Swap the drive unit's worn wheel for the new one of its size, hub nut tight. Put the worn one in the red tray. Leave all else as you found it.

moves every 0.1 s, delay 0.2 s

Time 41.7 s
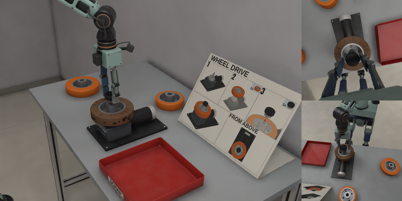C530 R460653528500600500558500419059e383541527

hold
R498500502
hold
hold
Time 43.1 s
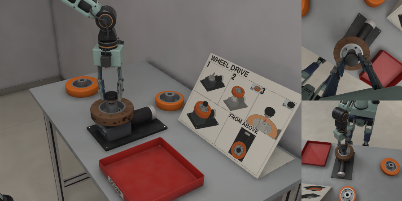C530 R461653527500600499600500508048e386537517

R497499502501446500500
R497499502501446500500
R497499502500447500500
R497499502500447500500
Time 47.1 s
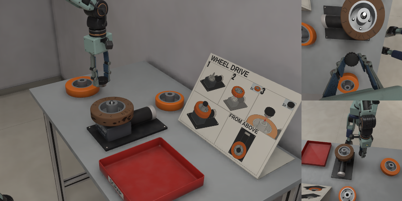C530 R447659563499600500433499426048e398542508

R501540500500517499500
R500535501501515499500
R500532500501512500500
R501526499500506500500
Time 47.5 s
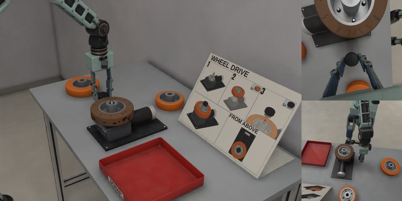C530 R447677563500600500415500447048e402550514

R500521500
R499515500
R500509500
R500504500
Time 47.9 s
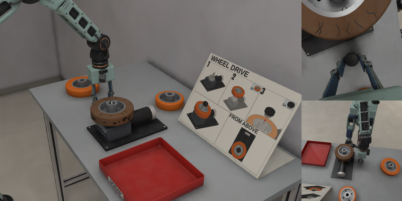C530 R447688562500600500411500454048e405556517

hold
R500501500
hold
R500501500500500500516
hold
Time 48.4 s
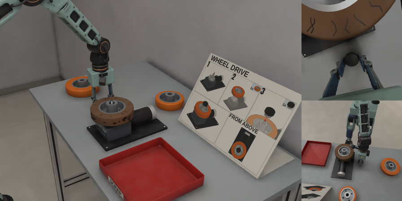C530 R447690563500600500411500454048e405556517

hold
hold
R500500500
hold
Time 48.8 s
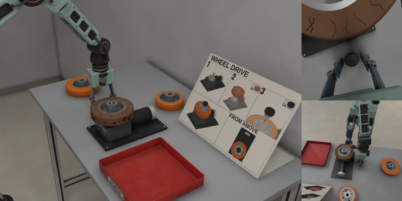C530 R447690563500600500411500454064e405556517

hold
R500491500
R500481500
R500471500
R500465500
R500456500
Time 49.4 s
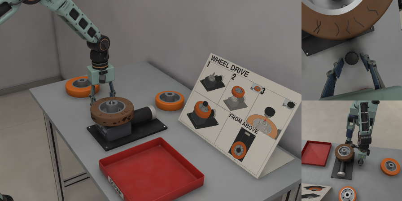C530 R447686563500600500411500454064e404554516

R499450499
R500448497
R502450493
R508460480
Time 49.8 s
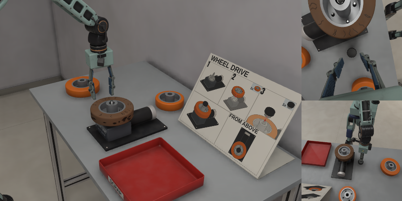C530 R447667563500600500411500454064e398544511

R513471464
R516486454
R518496451
R518501453
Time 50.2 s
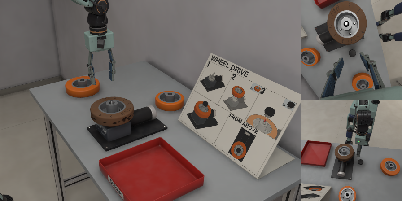C530 R452648551500600500411500454064e393534500

R516503456
R512511467
R508520479
R504524490
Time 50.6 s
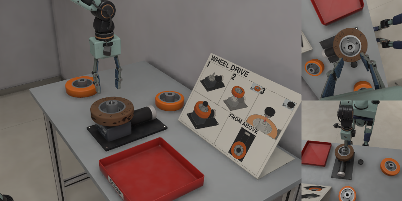C530 R458648533500600501411500454064e394533493

R501522497
R500517500
R500512501
R500506500
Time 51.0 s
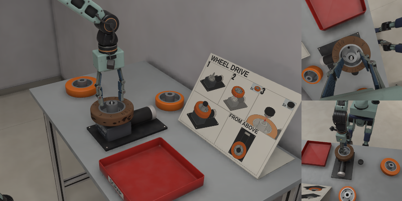C530 R460659527499600500411499454064e399537492

hold
R500500500
R500500501500500499466
hold
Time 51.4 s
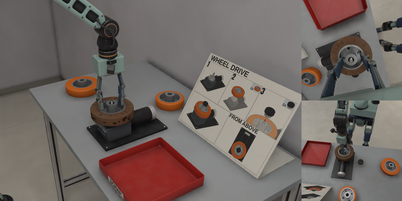C530 R460661527499600500411500454064e400538492

hold
hold
hold
hold
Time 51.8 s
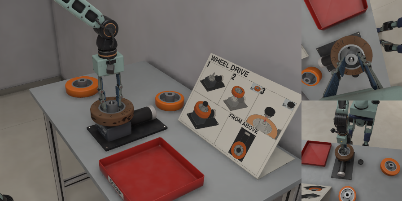C530 R461661528501600500411501454041e399537492

hold
hold
R500495499
R500489499
R499480499
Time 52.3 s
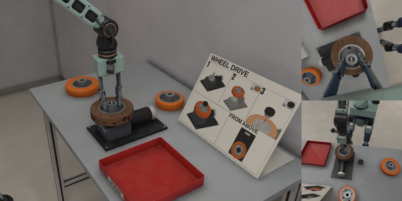C530 R461661528501600500411501454041e399537492

R499473499
R499467499
R500464498
R504461490
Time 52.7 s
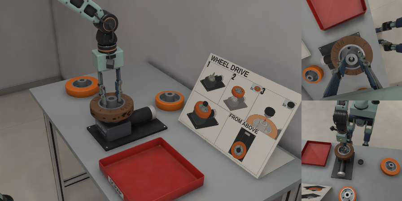C530 R461654528500600501411501454041e395533490

R511465481
R519478469500500500500
R524492459
R526500454
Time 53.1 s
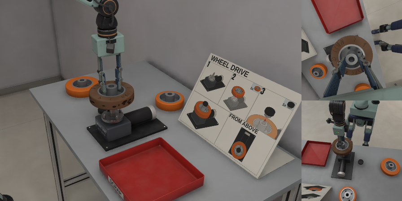C530 R463641523500600500411500454041e392530488

R527501453
R526501453
R526501453
R526502454
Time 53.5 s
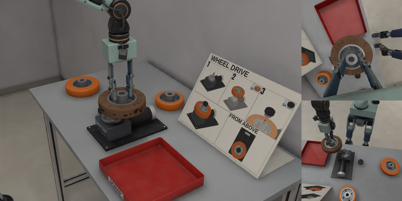C530 R474640505499600501411500454041e397534480

R525505455
R524512457
R522520461
R517528468
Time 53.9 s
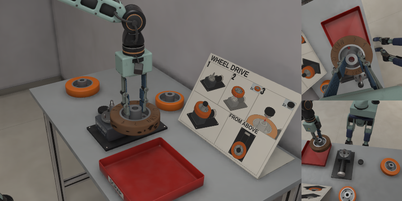C530 R487643482499600501411500454041e407543470

R513534477
R508536487
R504535494
R501532499
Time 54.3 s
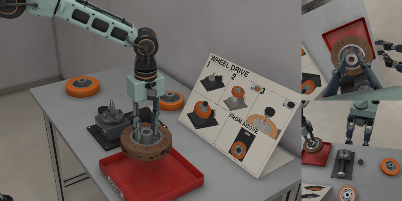C530 R494656470499600501411500454041e413552466

R500529500
R500524501
R500520500
R499516500
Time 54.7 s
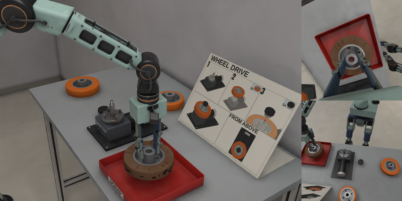C530 R495673468500600500411500454041e418561465

R499512500
R500508501
R500504501
R500500500
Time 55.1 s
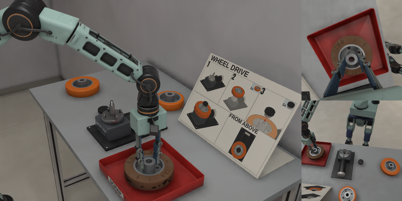C530 R495680468500600500411500454041e420564465

hold
hold
R500497500
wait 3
R500500500500500500523
hold
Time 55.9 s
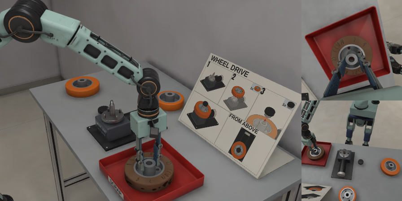C530 R495682468500600501411500454041e420565465

hold
hold
hold
hold
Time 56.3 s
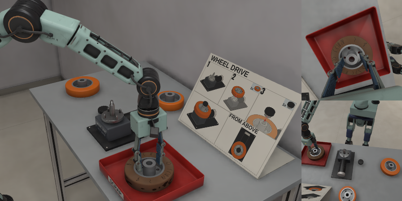C530 R496682468500600501411500454064e420565465

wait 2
R499492500
R498482500
R499471500
R499464500
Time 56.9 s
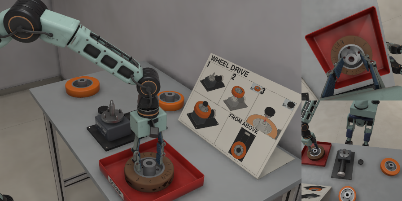C530 R495681468500600501411500454064e420564465

R499455502
R496451506
R491454517
R485462529
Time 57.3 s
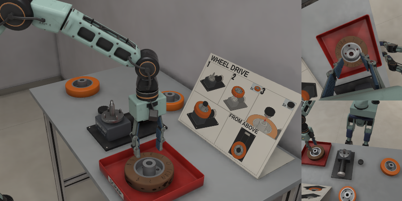C530 R495662469500600501411501454064e414553466

R479476540
R476489545
R475497549
R475500548
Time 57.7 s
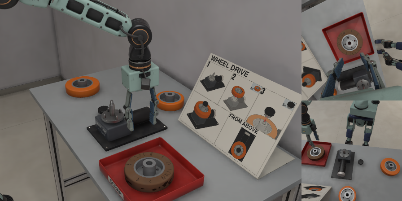C530 R487648483501600500411501454064e405542473

R474500549
R474500549
R474500549
R475500549
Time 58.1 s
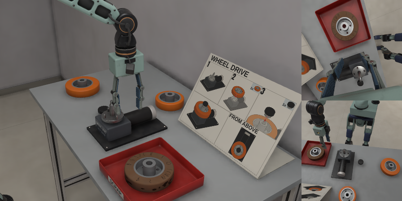C530 R476648504500600500411500454064e400536482

R475500548
R474500549
R474500548
R475500548
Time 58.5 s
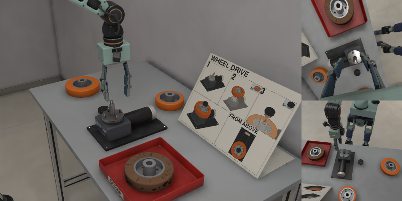C530 R465647523500600500411500454064e396534488

R475500549
R475500549
R474500549
R474500548
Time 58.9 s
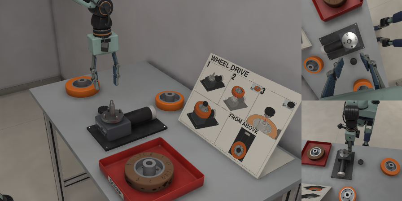C530 R452648547500600500411500454064e392533500

R474500549
R475500548
R475500548
R475500548
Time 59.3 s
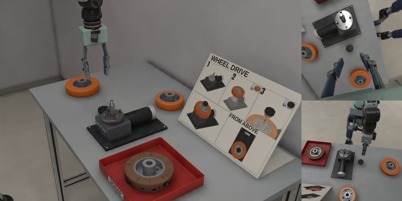C530 R442648565500600499411500454064e390535508

R474500549
R474501548
R475503548
R476507547
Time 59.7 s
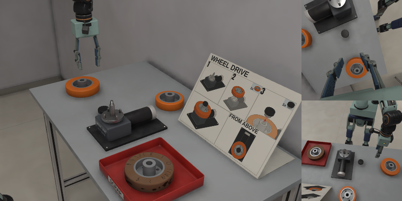C530 R429648589500600499411500454064e387541523

R477516544
R480525537501500500500
R487531526
R492533517
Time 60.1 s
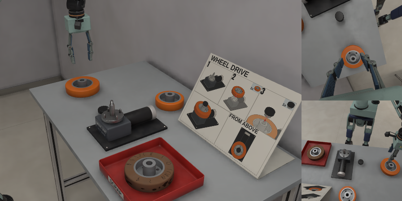C530 R418653609500600499411499454064e385552536

R495530510
R497526506
R499520502
R500515501
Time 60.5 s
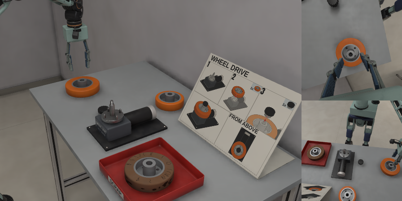C530 R414666616500600499411500454064e385560542

R500508500
R500503500
hold
hold
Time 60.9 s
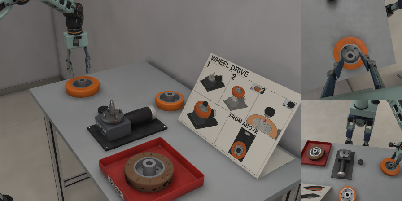C530 R414672616500600500411500454064e386562543

hold
hold
R501500500
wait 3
R503507501
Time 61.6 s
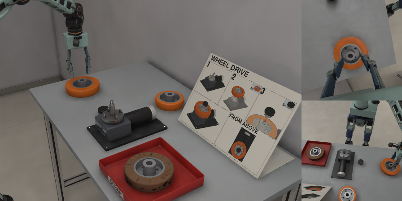C530 R415672616500600500411500454064e386562543

R505515503
R504520502
R502519501
R500515500
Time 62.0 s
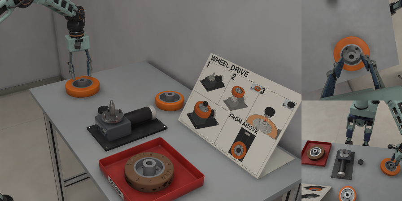C530 R416678617500600500411500454064e387566545

R500511500
R500506500
hold
hold
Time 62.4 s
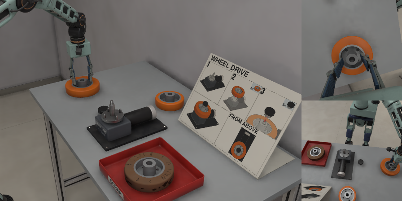C530 R416683617500600500411500454064e388569546

R500500500500500500466
hold
hold
hold
hold
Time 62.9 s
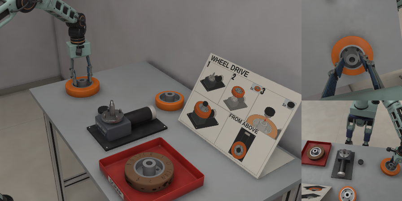C530 R416683617500600500411500454046e388569546

hold
hold
hold
R500494500
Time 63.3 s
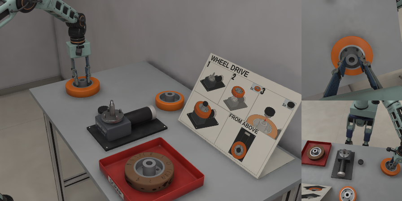C530 R416683617500600500411500454041e388569546

R500487500
R500477500
R500470500
R500463500501501500500
R500458500500502500500
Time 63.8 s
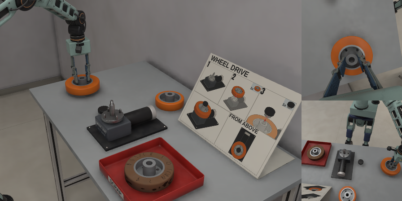C530 R416677617500600500411500454041e387565544

R501453497500504500500
R502450494500505500500
R506449485500505500500
R511453476500506500500
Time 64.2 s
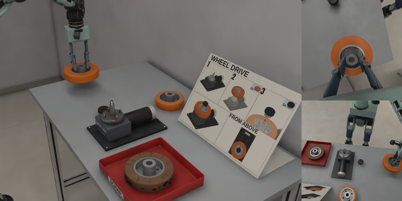C530 R417659616500600500409500458041e384555539

R516462466500506500500
R519472459500506500500
R521482455500506500500
R522490454500506500500
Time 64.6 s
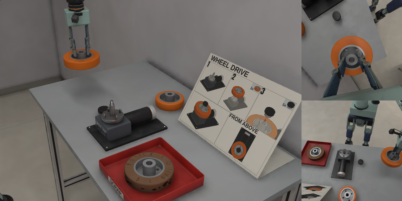C530 R422641605500600500406500466041e384543527

R523495452499506500500
R523497452499506500500
R523497451499506500500
R522497452499505500500
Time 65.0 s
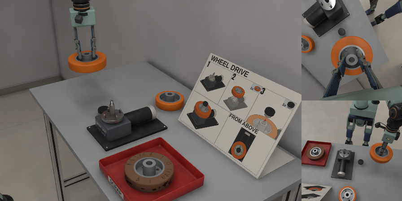C530 R432638584500600500403500475041e385535515

R523497451499506500500
R522497452500506500500
R523497452500506500500
R522497454499506500500
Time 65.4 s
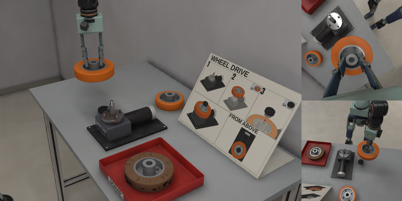C530 R443638563500600500401500484041e386531505

R520498456499505500500
R518498461499505500500
R516497465499504500500
R514497469500502500500
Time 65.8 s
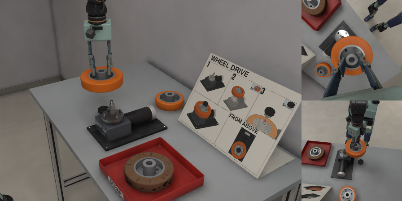C530 R453638544500600500400500492041e388529497

R512499473
R510502478
R507507486
R504510492
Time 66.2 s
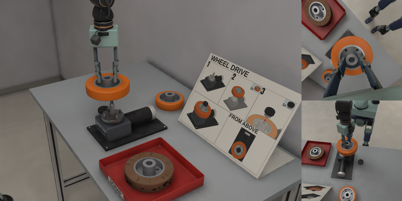C530 R458638532500600500400500495041e389529493

R501508496
R500505499
R500501500
hold
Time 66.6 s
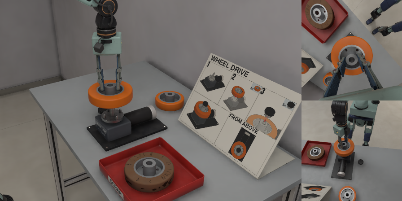C530 R461643527499600500400499495041e391531492

hold
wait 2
R499499500
R499501499
R499502499
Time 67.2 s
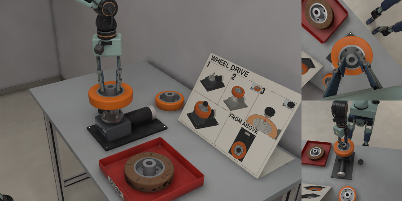C530 R461644528500600500400500495041e392531493

R500502499
R500503500
R500503500
R500502500
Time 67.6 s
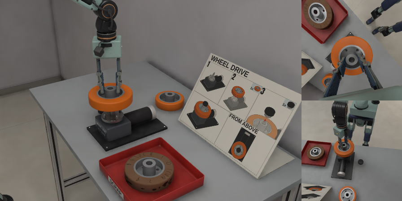C530 R461646527500600500400500495041e393532493

R499502500
R499503500
R499503500
R500502500
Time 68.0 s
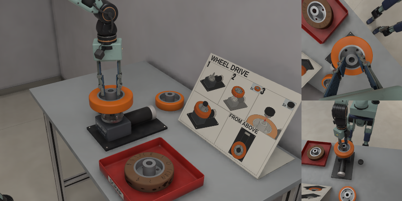C530 R461648527500600500400500495041e393532493

R499503500
R499504500
R499503500
R499502500
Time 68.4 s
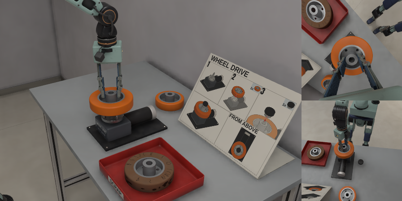C530 R461651527500600500400500495041e394533493

R499502500
R499503500
R499503500
R499503500
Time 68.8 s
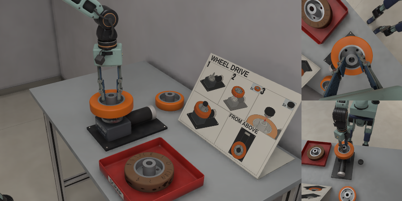C530 R461653527500600500400500495041e395534494

R499503500
R499502500
R499502500
R499503500
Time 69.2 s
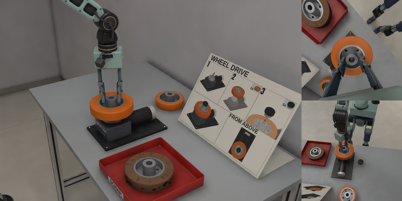C530 R461656527500600500400500495041e396535494

R499503500
R499502500
R498502500
R499503500
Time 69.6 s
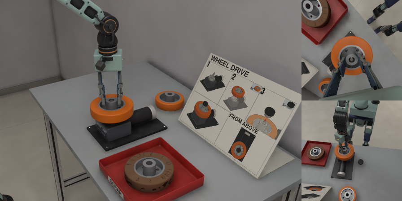C530 R461658527500600500400500495041e397536494

R499504500
R499503500
R499502500500500500500
R499502500
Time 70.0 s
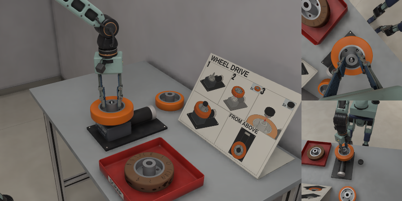C530 R461661527500600500400500495041e398537495

hold
hold
R500498500
hold
hold
